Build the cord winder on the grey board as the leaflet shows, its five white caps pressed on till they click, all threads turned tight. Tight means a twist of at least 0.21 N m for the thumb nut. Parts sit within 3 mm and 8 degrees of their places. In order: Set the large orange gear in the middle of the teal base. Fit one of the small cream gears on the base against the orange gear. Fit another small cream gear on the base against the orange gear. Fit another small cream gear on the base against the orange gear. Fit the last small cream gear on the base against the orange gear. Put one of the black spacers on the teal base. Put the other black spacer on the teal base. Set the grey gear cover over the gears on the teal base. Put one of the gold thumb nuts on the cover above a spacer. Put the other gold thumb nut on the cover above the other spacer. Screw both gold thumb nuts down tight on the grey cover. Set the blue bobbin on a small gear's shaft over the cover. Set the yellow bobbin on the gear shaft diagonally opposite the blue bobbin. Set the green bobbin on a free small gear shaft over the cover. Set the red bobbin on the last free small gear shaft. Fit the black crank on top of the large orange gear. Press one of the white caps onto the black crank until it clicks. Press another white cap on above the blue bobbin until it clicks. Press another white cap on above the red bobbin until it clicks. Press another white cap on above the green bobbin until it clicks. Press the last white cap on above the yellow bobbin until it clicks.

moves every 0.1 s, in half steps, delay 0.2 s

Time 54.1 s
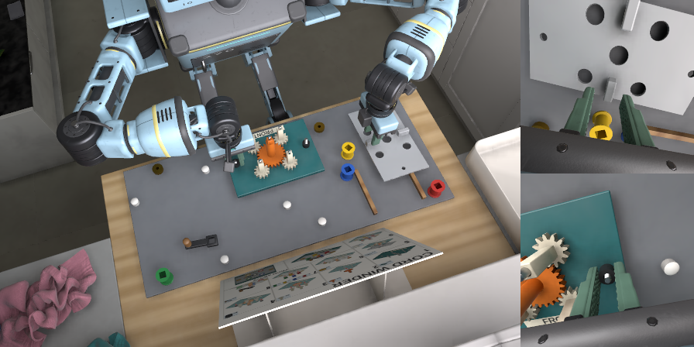C562 R467752396500600500404500471019e390699387 L557748410500600500529500404033e601690473

R500504500
R500510500
R500512500
R500512500
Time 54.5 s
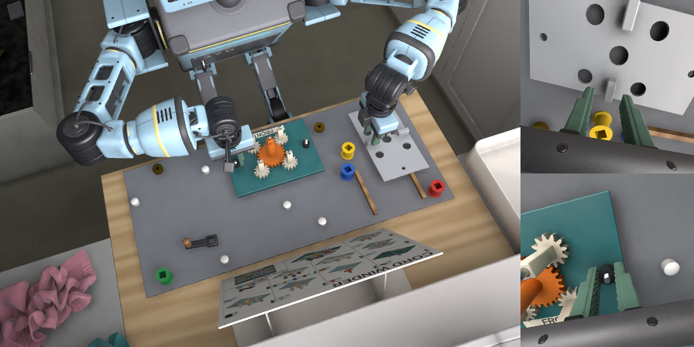C562 R467753396500600500404500471019e390700387 L557748410500600500529500404033e601690473

R500512500
R500510500
R500506500
hold
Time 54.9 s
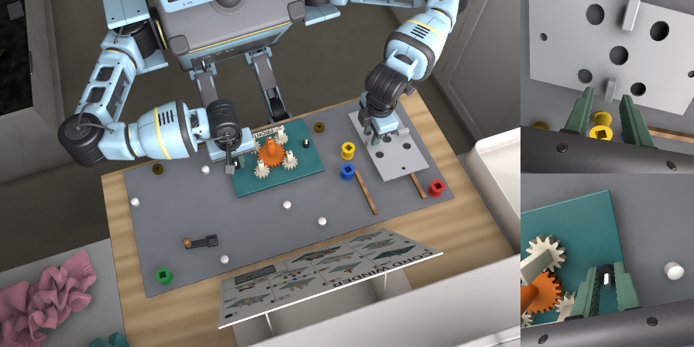C562 R467755396500600500404500471019e390701387 L557748410500600500529500404033e601690473

hold
L502520497494500498500
L505538497487500497500
L504536498490500497500
R500504500500500500511 L503522500496500499467
